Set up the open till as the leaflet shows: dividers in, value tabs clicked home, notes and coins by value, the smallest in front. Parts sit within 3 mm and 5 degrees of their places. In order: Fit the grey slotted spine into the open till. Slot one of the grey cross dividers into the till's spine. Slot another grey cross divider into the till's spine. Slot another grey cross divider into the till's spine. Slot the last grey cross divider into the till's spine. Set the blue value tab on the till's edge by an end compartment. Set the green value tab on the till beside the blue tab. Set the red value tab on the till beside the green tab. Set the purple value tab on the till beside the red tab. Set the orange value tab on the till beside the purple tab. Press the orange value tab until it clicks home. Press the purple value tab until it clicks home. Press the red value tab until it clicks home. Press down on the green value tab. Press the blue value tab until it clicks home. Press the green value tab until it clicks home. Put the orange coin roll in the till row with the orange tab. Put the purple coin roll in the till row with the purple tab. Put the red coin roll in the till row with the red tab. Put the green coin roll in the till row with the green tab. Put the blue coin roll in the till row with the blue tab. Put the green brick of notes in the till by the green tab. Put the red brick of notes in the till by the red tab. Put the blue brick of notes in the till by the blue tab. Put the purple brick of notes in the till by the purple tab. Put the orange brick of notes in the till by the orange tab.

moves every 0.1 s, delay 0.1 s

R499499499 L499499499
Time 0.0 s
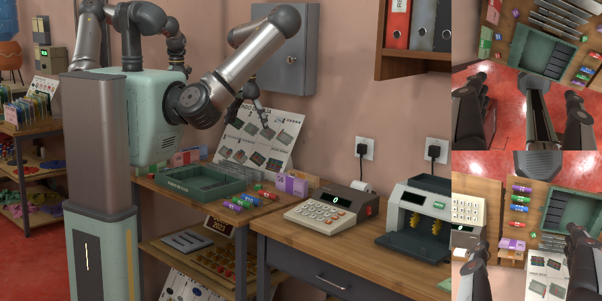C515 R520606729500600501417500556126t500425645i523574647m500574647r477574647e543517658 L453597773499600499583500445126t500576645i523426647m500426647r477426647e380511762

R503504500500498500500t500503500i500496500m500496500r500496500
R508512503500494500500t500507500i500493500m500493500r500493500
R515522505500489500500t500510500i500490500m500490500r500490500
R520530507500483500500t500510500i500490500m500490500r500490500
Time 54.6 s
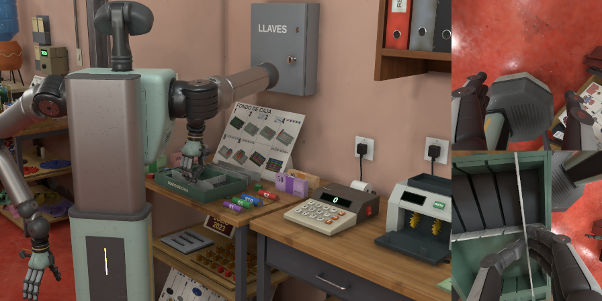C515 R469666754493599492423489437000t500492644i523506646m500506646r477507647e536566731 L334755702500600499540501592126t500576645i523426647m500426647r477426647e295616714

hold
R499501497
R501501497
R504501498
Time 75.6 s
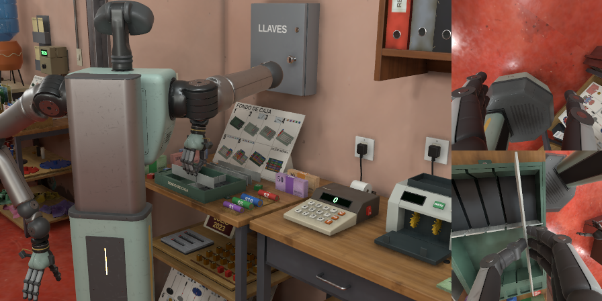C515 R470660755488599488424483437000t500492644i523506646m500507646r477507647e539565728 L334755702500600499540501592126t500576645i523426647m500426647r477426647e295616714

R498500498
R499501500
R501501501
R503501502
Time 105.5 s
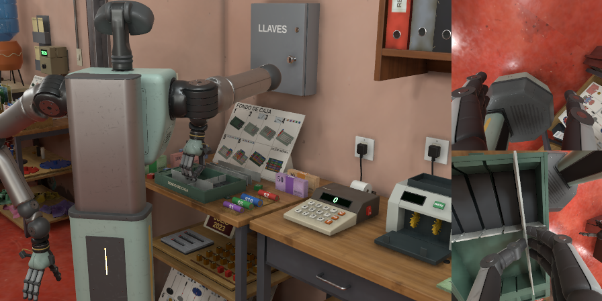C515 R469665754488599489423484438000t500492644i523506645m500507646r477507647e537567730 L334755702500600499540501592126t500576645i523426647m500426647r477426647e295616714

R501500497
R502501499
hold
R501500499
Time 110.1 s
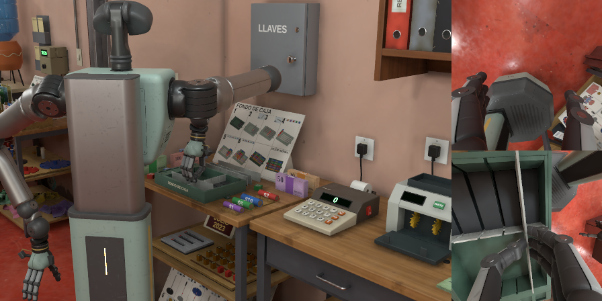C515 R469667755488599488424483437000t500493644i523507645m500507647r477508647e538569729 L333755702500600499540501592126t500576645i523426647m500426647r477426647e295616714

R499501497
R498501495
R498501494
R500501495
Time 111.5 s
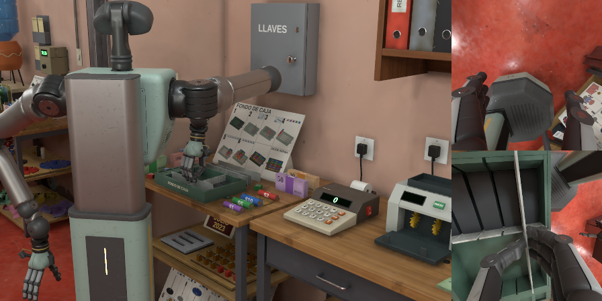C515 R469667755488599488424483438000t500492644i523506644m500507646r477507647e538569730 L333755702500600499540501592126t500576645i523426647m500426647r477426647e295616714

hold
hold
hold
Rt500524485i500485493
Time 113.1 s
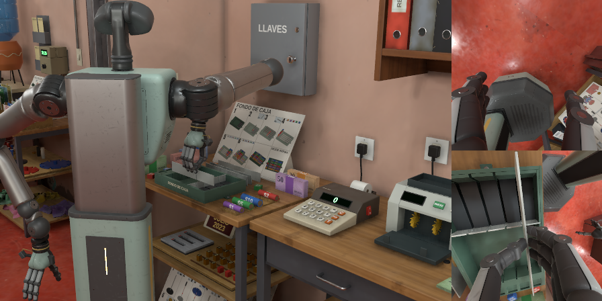C515 R470657754488599488424483437000t500493644i523506646m500507647r477508647e539562728 L334755702500600499540501592126t500576645i523426647m500426647r477426647e295616714

hold
hold
Ri500483491r500485493
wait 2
R500503500
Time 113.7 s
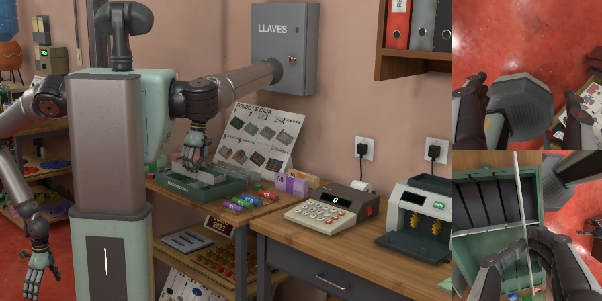C515 R470657754488599489423483438000t500493644i523506645m500507646r477508647e539562728 L334755702500600499540501592126t500576645i523426647m500426647r477426647e295616714

R499506500
R498506499
R499504498
R501502500
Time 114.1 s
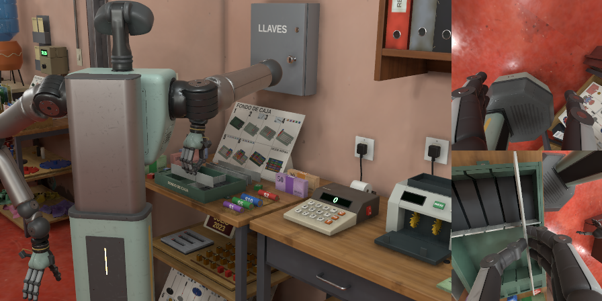C515 R469659754488599488423483438000t500493644i523506645m500507646r477508647e538563729 L334755702500600499540501592126t500576645i523426647m500426647r477426647e295616714

R503501502
R503501501
R503500498t500523486i500482490r500486493
R501500496
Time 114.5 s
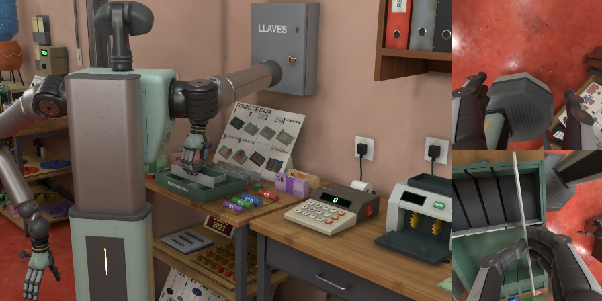C515 R470660755488599489423483438000t500493644i523506645m500507646r477508647e538564729 L334755702500600499540501592126t500576645i523426647m500426647r477426647e295616714

R498500496
R497501497
R497501498
R499500500
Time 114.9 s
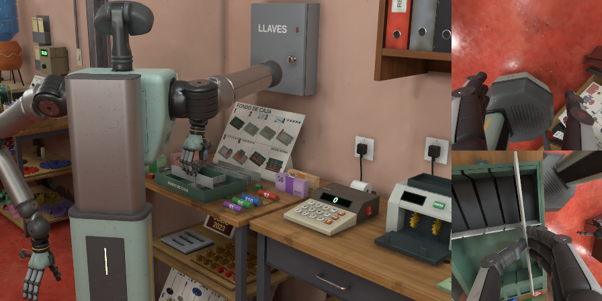C515 R469660754488599489423483438000t500492644i523506645m500507646r477507647e538564729 L334755702500600499540501592126t500576645i523426647m500426647r477426647e295616714

R501500501500499500500
R503500501
R504500501
R503500499
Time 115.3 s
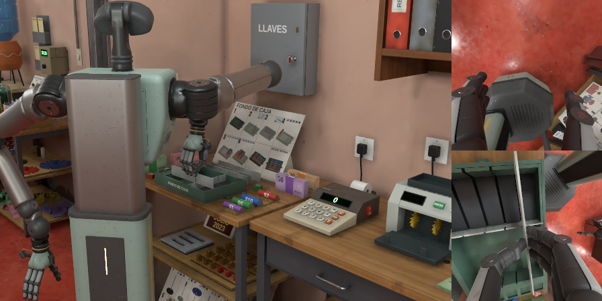C515 R469661755488599488424483438000t500492644i523506645m500507646r477508647e538564729 L334755702500600499540501592126t500576645i523426647m500426647r477426647e295616714

R501500497
R500501497
R500501498i500481489m500487494r500487494
hold
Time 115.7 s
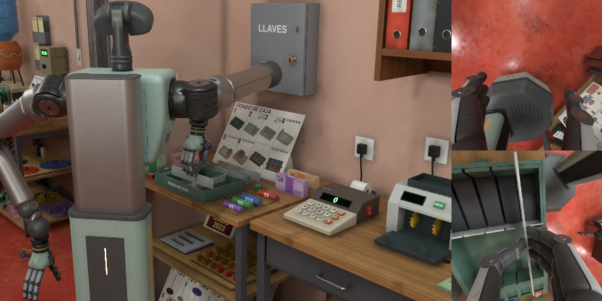C515 R469661755488599488424483438000t500492644i523506645m500507646r477507647e538564729 L334755702500600499540501592126t500576645i523426647m500426647r477426647e295616714

hold
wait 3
R500501499
R500503499
R501505499
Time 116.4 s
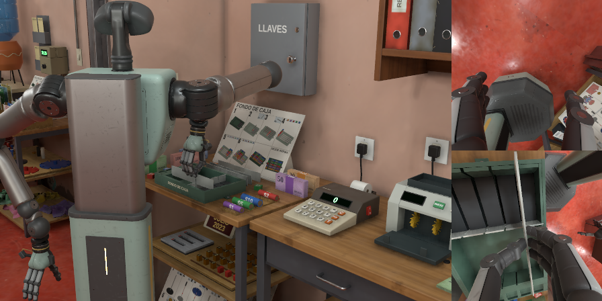C515 R469662754488599488424483438000t500492644i523506645m500507646r477507647e538565729 L334755702500600499540501592126t500576645i523426647m500426647r477426647e295616714

R501505499
R500505499
R500505499
R501505499t500523487i500480488r500488495
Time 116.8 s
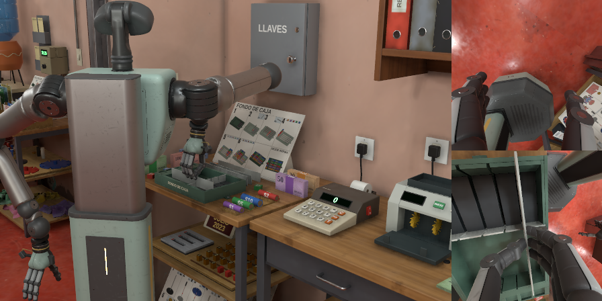C515 R469664755488599488424483438000t500492644i523506645m500507646r477507647e538566729 L334755702500600499540501592126t500576645i523426647m500426647r477426647e295616714

R501505499
R500505499
R501499499
hold
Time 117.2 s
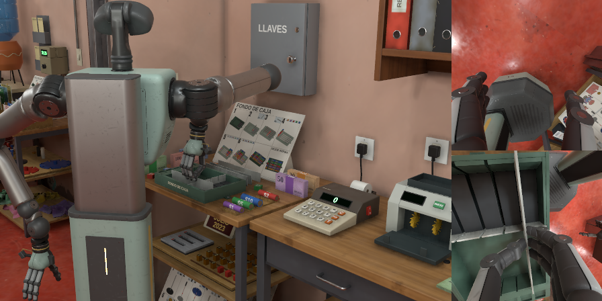C515 R469665755488599489424483438000t500492644i523506645m500507646r477508647e537567730 L334755702500600499540501592126t500576645i523426647m500426647r477426647e295616714

hold
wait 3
R502500499
R504500500
hold
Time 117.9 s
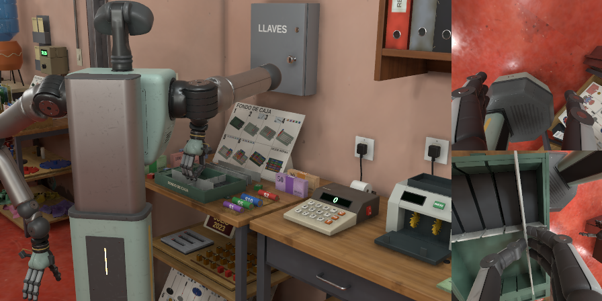C515 R469665755488599488424483438000t500492644i523506645m500507646r477508647e538567730 L334755702500600499540501592126t500576645i523426647m500426647r477426647e295616714

R503500500i500479487m500488494
R501500500
R499500499
R498500498
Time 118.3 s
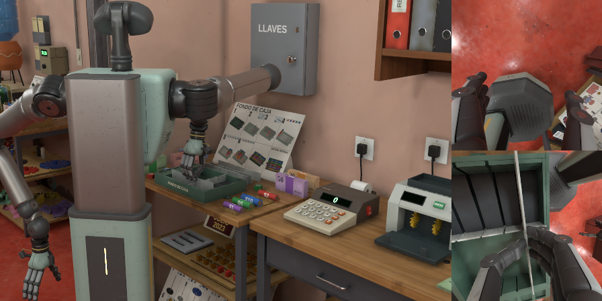C515 R469665755488599488424483438000t500492644i523506645m500507646r477508647e538567730 L334755702500600499540501592126t500576645i523426647m500426647r477426647e295616714

R497500497
R498500496
R500500496
R501501497
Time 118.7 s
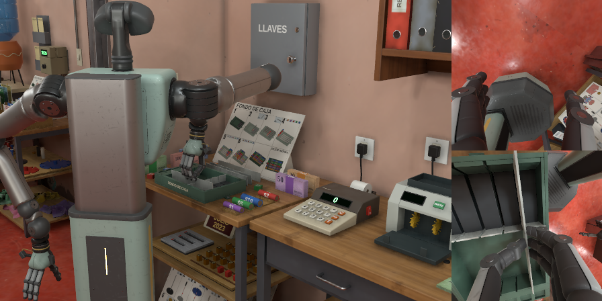C515 R469665754488599489423484438000t500492644i523506645m500507646r477507647e537567730 L334755702500600499540501592126t500576645i523426647m500426647r477426647e295616714

R502501499499499500500
hold
hold
hold
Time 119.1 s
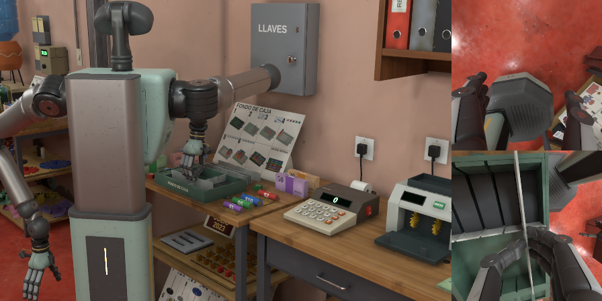C515 R469665754488599488424483438000t500492644i523506645m500507646r477507647e537567730 L334755702500600499540501592126t500576645i523426647m500426647r477426647e295616714

R501502499
R501504498
R501499499i500478487m500488495
hold
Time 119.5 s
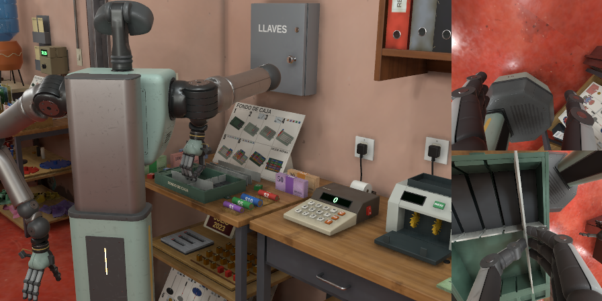C515 R469665755488599488424483438000t500492644i523506644m500507646r477507647e537567730 L334755702500600499540501592126t500576645i523426647m500426647r477426647e295616714

R501500498
hold
hold
hold
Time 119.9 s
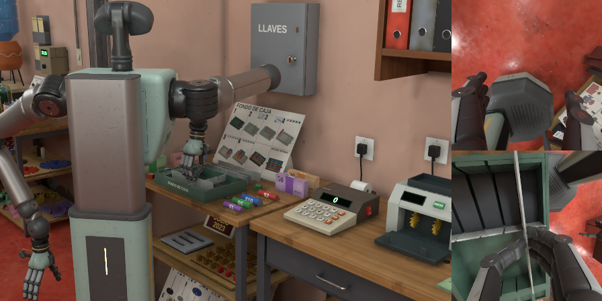C515 R469665755488599488424483438000t500492644i523506644m500507646r477507647e537567730 L334755702500600499540501592126t500576645i523426647m500426647r477426647e295616714

hold
R499500497
R497500496
R498500496
R499501496
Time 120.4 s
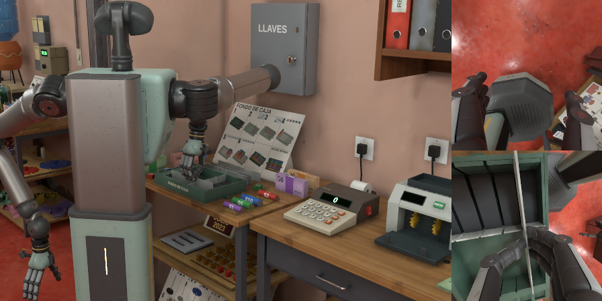C515 R469665754489599488423484438000t500492644i523506644m500507646r477507647e537567730 L334755702500600499540501592126t500576645i523426647m500426647r477426647e295616714

R501501497
R503501498
R505501499
R506501500
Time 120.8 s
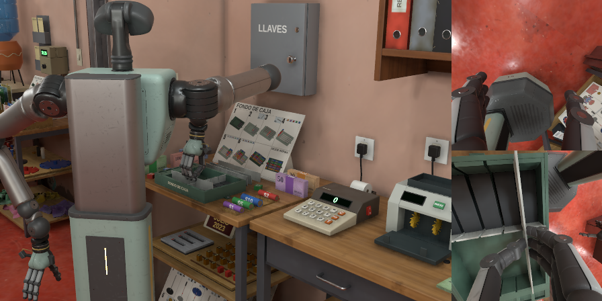C515 R469665754488599488423484438000t500492644i523506644m500507646r477507647e537567730 L334755702500600499540501592126t500576645i523426647m500426647r477426647e295616714

R505501501i500477486
R503501501
R502502499
R501502498
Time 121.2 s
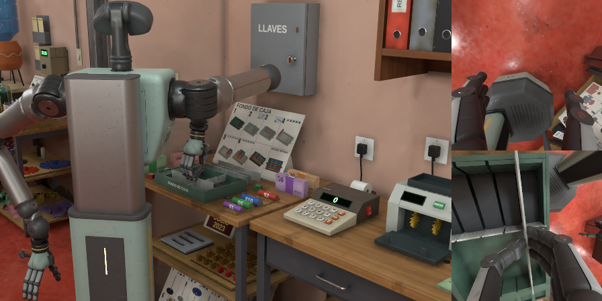C515 R469665755488599488424483438000t500492644i523506645m500507646r477507647e538568730 L333755702500600499540501592126t500576645i523426647m500426647r477426647e295616714

R501502497
hold
hold
hold
